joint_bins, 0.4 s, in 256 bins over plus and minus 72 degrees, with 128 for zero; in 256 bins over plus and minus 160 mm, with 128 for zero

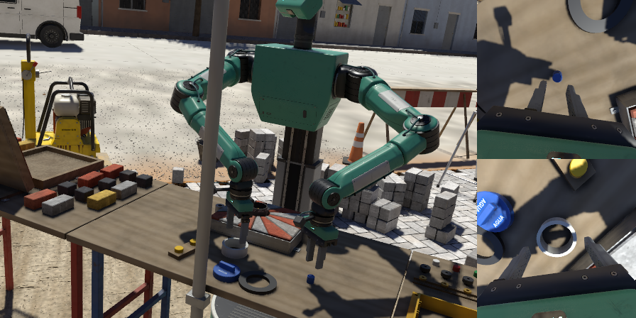R joints 79 3 -112 68 -93 65 -71, 616 48 72, 1 0 -100, -66 -75 0, 98. L joints 76 43 -104 79 -97 65 3, 644 317 72, 1 0 -100, -58 -81 0, 36. Torso joints 810. Base. Camera 1891 610 748, -87 -39 -30, -44 89 9

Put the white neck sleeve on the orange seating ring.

124 126 127 123 126 125 126 226 128 128 128 128 128 128 128 83 128 128 128 128
